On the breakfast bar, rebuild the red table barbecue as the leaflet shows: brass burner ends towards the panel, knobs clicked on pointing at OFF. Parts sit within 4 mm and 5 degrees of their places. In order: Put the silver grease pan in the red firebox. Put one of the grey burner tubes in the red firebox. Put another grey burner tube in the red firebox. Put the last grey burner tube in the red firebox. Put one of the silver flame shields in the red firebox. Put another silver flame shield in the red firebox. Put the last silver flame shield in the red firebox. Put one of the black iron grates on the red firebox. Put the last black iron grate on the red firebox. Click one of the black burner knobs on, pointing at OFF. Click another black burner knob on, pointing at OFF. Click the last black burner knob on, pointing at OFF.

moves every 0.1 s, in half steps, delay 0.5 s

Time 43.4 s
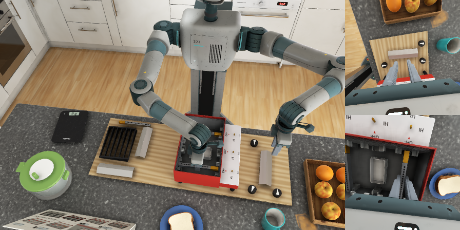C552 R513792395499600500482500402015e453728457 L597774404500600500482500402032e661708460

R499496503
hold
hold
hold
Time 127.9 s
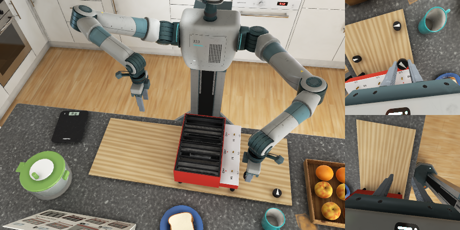C552 R450763466500600500518500598065e390677523 L566787381500600500468500405036e629717441

L469520518
hold
hold
L500500504
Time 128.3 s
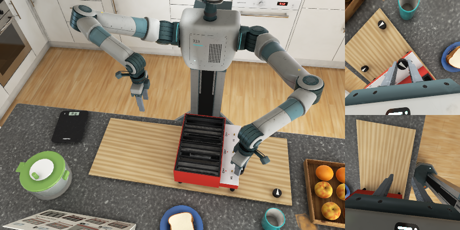C552 R450763466500600500518500598065e390676523 L557782386500600500430500429036e625714439

hold
hold
hold
hold
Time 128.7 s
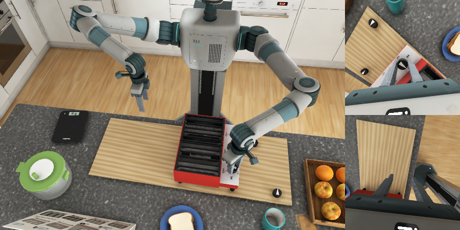C552 R450763466500600500518500598065e390676523 L552785388500600500422500437036e621715438

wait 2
L501500502500498500500
L501502502
L501510502
L501516502
L501518502
L501516502
hold
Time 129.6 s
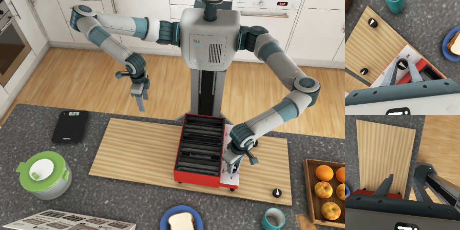C552 R450763466500600500518500598065e390676523 L552785388500600500422500437036e621715438

hold
hold
hold
L501506502
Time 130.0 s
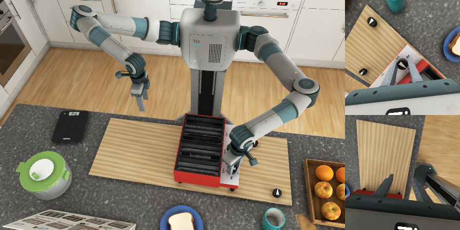C552 R450763466500600500518500598065e390676523 L552788388500600500423500436036e621716438

L501514502
L501520502
L501520502
L504522503
L504526503
L504528503
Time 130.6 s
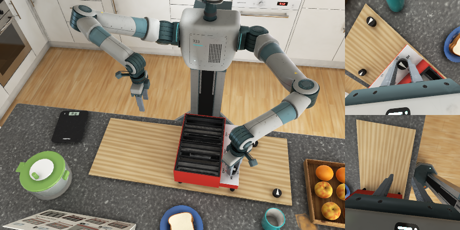C552 R450763466500600500518500598065e390676523 L551789388500600500423500437036e621717438

hold
L503528501
hold
hold
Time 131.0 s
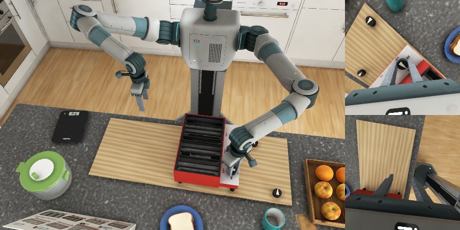C552 R450763467500600500518500598065e390676523 L551790388500600499423500436036e621718438

L503512501
L503498501
L503494501
hold
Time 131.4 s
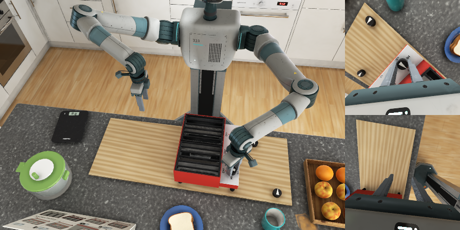C552 R450763467500600500518500598065e390676523 L551791388500600499423500436036e621718438

hold
hold
hold
hold
L502498504
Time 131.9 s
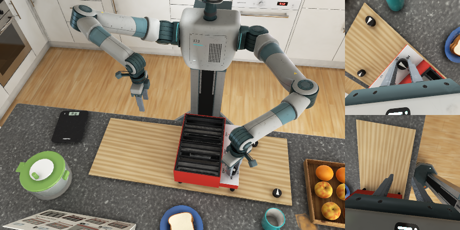C552 R450763466500600500518500598065e390677523 L551791388500600500423500437036e621718438

hold
hold
hold
L501498502500500500516
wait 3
L502496504
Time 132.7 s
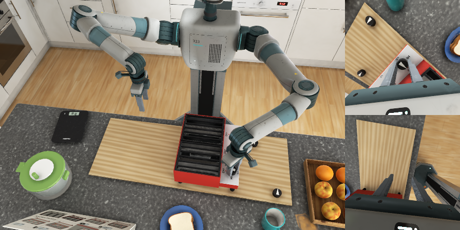C552 R450763466500600500518500598065e390676523 L551791388500600500423500437036e621718438

L504476504
L507448510
L520424526
L536416549
L557436579500502500500
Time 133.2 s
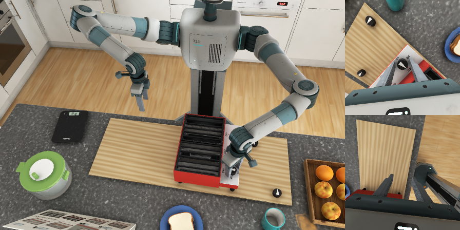C552 R450763466500600500518500598065e390676523 L551791388500600500423500437052e621718438

L573466600500504500500
L583502613
L586528618502506499500e607512549
L585550616
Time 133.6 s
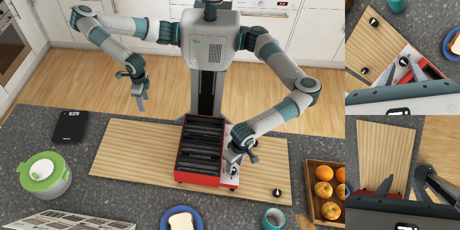C552 R450763466500600500518500598065e390676523 L553783390500600500423500437052e622715439

L583562615502506499500
L580572614503506501500
L578576611503506501500
L574578606503506501500
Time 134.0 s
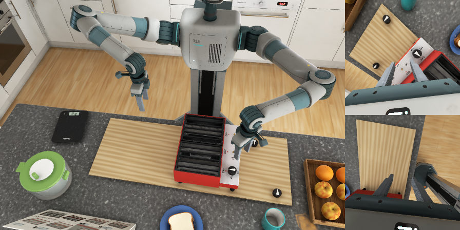C552 R450763466500600500518500598065e390676523 L563778404500600499422499438052e636712444

L570576599e573540557
L558568585502504499500e564532551
L547556571
L531538547
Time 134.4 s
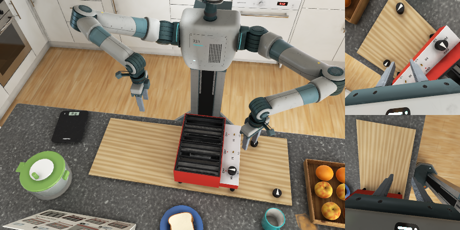C552 R450763466500600500518500598065e390677523 L576788421500600499420499440052e653716453

L518520527500502500500
hold
hold
hold
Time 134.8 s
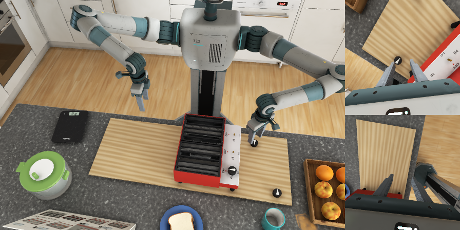C552 R450763466500600500518500598065e390676523 L586799436500600499418500442052e666722462

L499498503
hold
hold
hold
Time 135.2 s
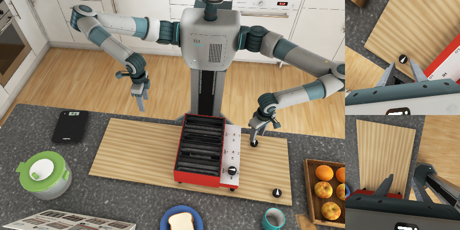C552 R450763466500600500518500598065e390676523 L589803440500600499418500443052e670724466

L498500501
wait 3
L499514503
L499530503
L499548503
L498558501
L498556501
L499546503
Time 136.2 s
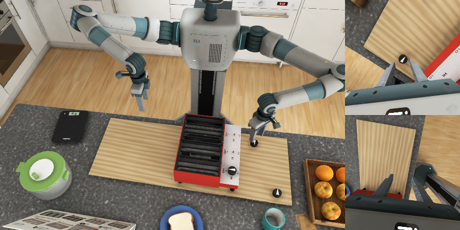C552 R450763466500600500518500598065e390676523 L589803440500600500418500443052e670725466

L499530503
hold
hold
L501500502
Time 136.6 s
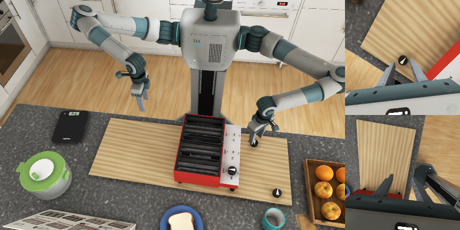C552 R450763466500600500518500598065e390676523 L589809440500600500418500443052e669728465

hold
hold
hold
L501498502500500500470
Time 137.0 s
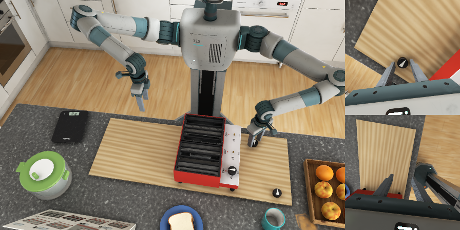C552 R450763466500600500518500598065e390676523 L589815440500600500418500443052e668731465

hold
hold
hold
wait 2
L498474501
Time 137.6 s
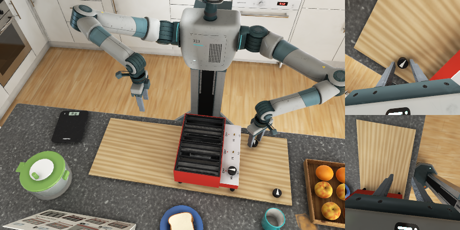C552 R450763466500600500518500598065e390676523 L589816440500600500418500443047e669731465

Re503500496 L495446498500502500500e496470496
L487416491500512500500e491454491
L477398485500524500500
L470400480500546500500
L465408475500566500500
L461422471500580500500
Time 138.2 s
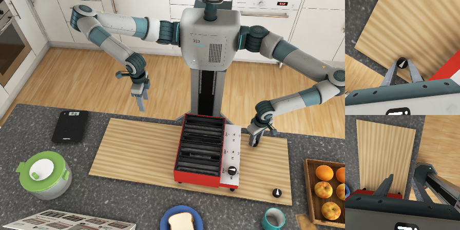C552 R450763466500600500518500598065e390676523 L589814440500600500418500443036e669731465

L456430466500588500500
L451438464500590500500e446470460
L446444460499590498500e443472457
L444452459499590498500e438470457
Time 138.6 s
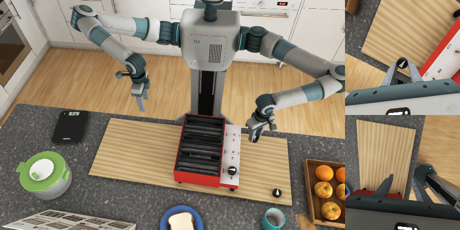C552 R450763466500600500518500598065e390677523 L586800437500600500410500456036e667724463

L440460456500590500500
L436466454500592500500
L435474450498592501500
L432484449498590501500
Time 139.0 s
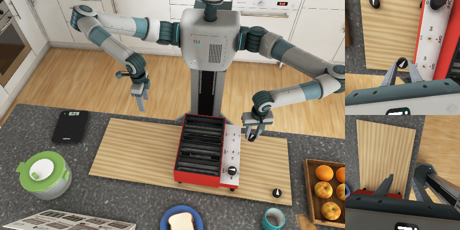C552 R450763466500600500518500598065e390677523 L579789432500600500400500500036e661719458

L433498451498584501500
L439512455498564501500
L450522463498542501500
L468520476
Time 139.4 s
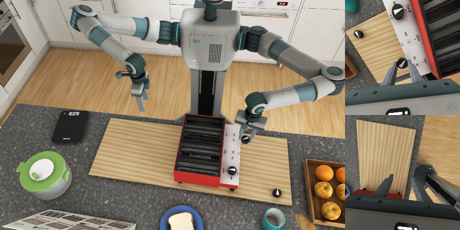C552 R450763466500600500518500598065e390676523 L569783425500600500412500547036e651715452

hold
hold
hold
L501500502
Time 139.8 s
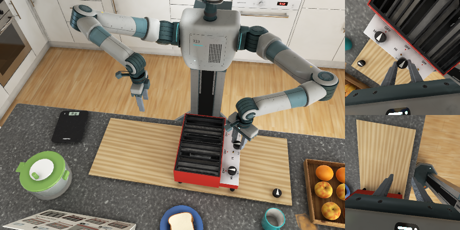C552 R450763466500600500518500598065e390676523 L559783417500600500438500579036e641715446

hold
hold
hold
hold
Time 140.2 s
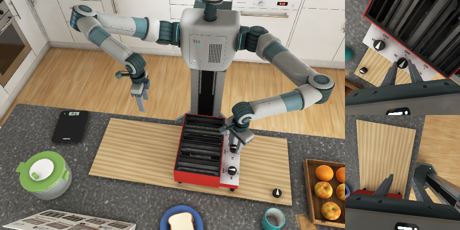C552 R450763466500600500518500598065e390676523 L556785414500600500443500582036e637717444

L504498503
hold
hold
L501498502
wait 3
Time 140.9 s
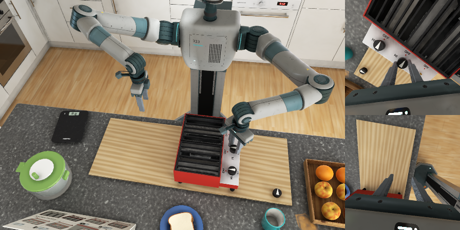C552 R450763466500600500518500598065e390676523 L556786414500600500443500582036e637717444

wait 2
L500500500
L499502498500502500500
L499508498
L499514498e494506496
L500516500e494506496
L501514502e496506497
Le497502499
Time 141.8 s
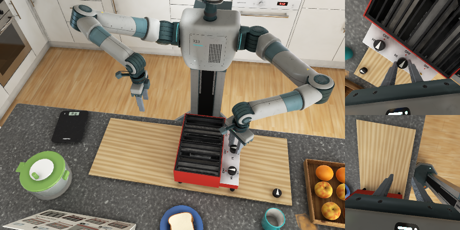C552 R450763466500600500518500598065e390676523 L556786414500600500443500582036e637717444

hold
hold
hold
L501498502
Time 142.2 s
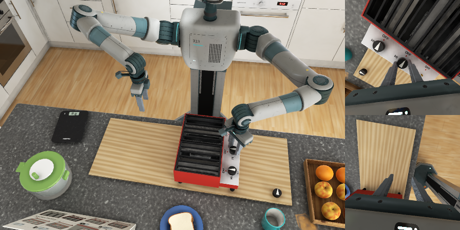C552 R450763466500600500518500598065e390676523 L556788414500600500444500583036e636718443

hold
hold
L501506502
L501514502
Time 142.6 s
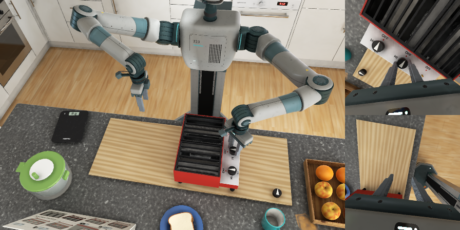C552 R450763466500600500518500598065e390677523 L556789414500600500444500583036e636718443

L501520502
L501520502
L501522502
L501526502
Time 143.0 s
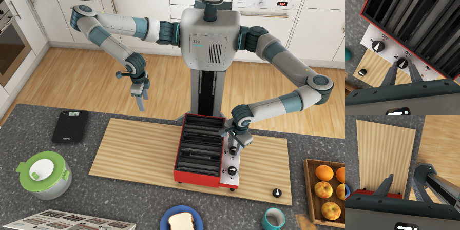C552 R450763466500600500518500598065e390676524 L556789414500600500444500583036e636718443

L501528502
hold
L501530502
hold
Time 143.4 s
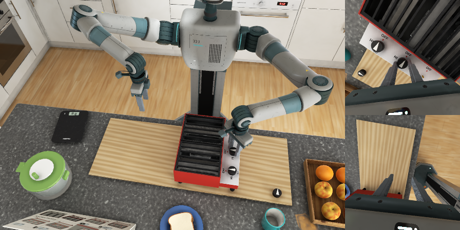C552 R450763467500600500518500598065e390676524 L556790414500600499444500583036e636719443

hold
hold
L501512502
L501498502
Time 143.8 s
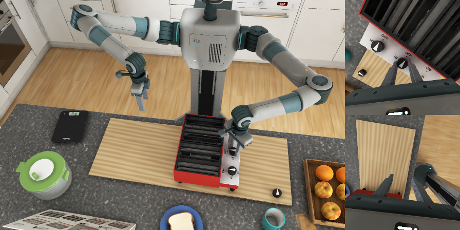C552 R450763467500600500518500598065e390677523 L556791414500600499444501583036e636719443

L501494502
hold
hold
hold
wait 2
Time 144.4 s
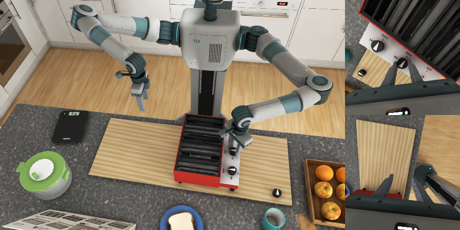C552 R450763466500600500518500598065e390677523 L556791413500600499444501583036e636719443

L501498502500500500500
hold
hold
hold
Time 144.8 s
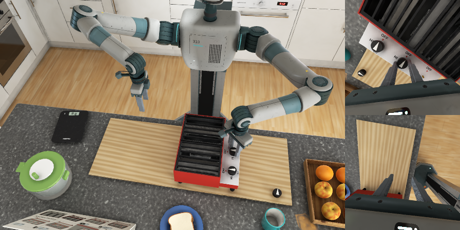C552 R450763466500600500518500598065e390677524 L556791414500600500444500583036e636719443

hold
hold
hold
hold
L501498502500500500516
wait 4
L502482504
L503458501
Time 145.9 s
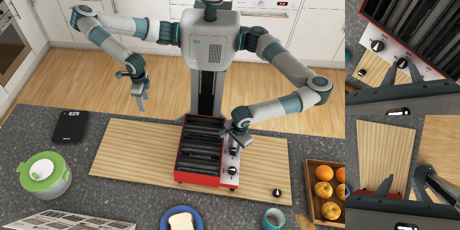C552 R450763466500600500518500598065e390677524 L556791413500600500444500583052e636719443

L507430496
L517410489
L532424475501496502500
L553456458501490502500
L571504444500482500500
L583540434500474500500
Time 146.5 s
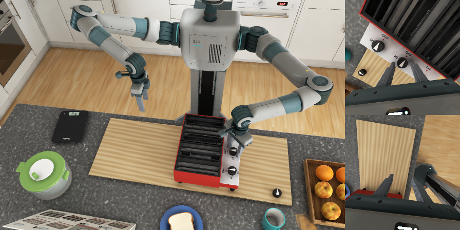C552 R450763466500600500518500598065e390677524 L556789413500600500444500583052e636718443

L587566429500470500500e533534512
L589578428500466500500
L590580426499466498500
L593578426497466499500
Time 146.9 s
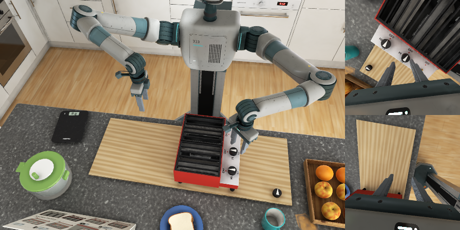C552 R450763466500600500518500598065e390676524 L560777410500600500443500582052e638713445

L594572424497466499500
L597566422497466499500
L596554420497466499500
L596542423499468498500
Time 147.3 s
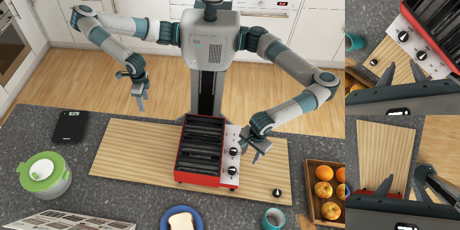C552 R450763466500600500518500598065e390677524 L572785399499600501431499573052e644718447

L586528430497472499500
L571516442497480499500
L549506460497486499500
L529500478
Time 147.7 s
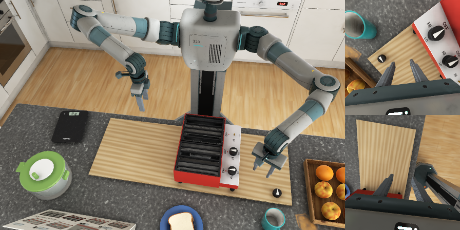C552 R450763466500600500518500598065e390677524 L586797387500600500419499559052e647724448

hold
hold
L501498502500500500500
hold
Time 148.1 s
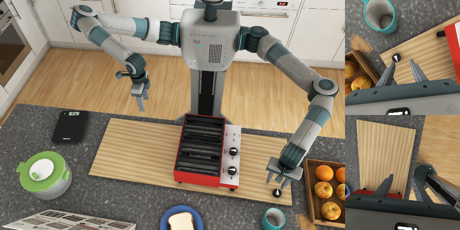C552 R450763466500600500518500598065e390677524 L600803376500600500411500546052e646728448

hold
L499500503
L498514501
L500530500
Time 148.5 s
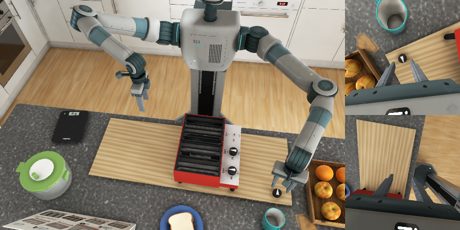C552 R450763466500600500518500598065e390676524 L604803373500600500410500543052e646728447

L500548500
L500556500
L500554500
L499546503
L499530503
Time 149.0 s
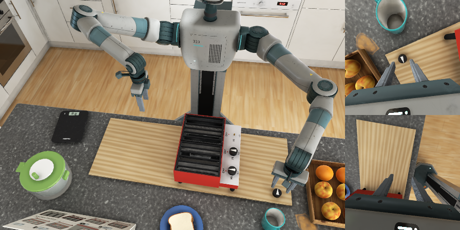C552 R450763466500600500518500598065e390676524 L604804373500600500410500543052e646728447

hold
hold
hold
hold
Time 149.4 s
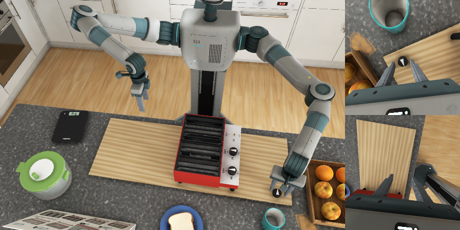C552 R450763466500600500518500598065e390677524 L604813372500600500410500543052e644732447

L501498502500500500470
hold
hold
hold
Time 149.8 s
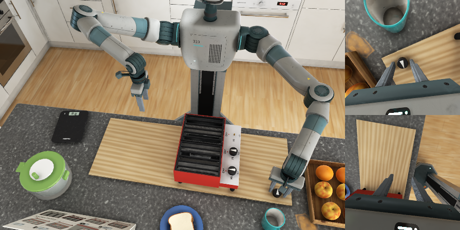C552 R450763466500600500518500598065e390676524 L604816372500600500410500543052e644734447

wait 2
L492478515500492500500e504486503
L482456531500482500500e512472505
L465434556500462500500
L451422576500444500500
L441418592500428500500
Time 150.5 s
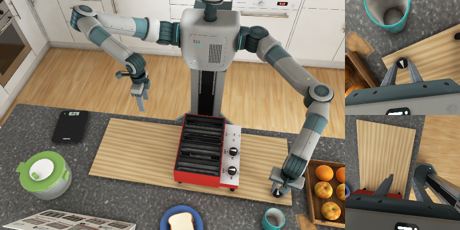C552 R450763466500600500518500598065e390677524 L604816372500600500410500543036e644734447

L435418602500420500500
L431422608503416501500
L429424612503416501500e512462510
L428428615503414501500e505462506
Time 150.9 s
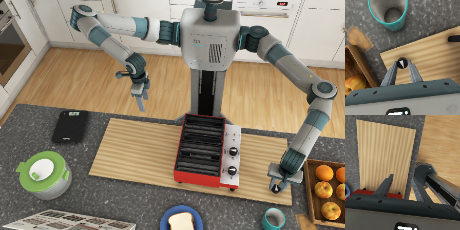C552 R450763466500600500518500598065e390676523 L601810377500600500405500532036e646731448

L426432616501414502500e496458502
L425438618501414502500
L422444620501414502500
L421452623503414501500
